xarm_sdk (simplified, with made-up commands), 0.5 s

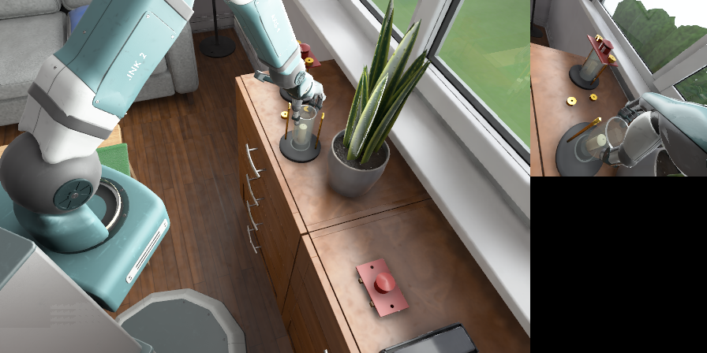R 620 -211 136, -2 -3 -100, 94 -35 -1, 51, tips 15 13 124, 21 79 125, 4 80 126. Base. Camera -89 -353 810, 56 20 -80, 37 -93 3
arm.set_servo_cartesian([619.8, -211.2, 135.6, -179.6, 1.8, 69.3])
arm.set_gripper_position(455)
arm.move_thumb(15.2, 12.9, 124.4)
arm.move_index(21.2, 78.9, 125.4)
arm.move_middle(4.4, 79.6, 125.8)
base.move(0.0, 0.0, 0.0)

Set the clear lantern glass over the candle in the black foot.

arm.set_servo_cartesian([619.5, -211.6, 131.4, -179.7, 1.9, 69.2])
arm.set_gripper_position(501)
arm.move_thumb(15.1, 9.1, 124.4)
arm.move_index(20.9, 82.9, 125.3)
arm.move_middle(4.3, 83.5, 125.5)
base.move(-0.1, -0.1, 0.0)
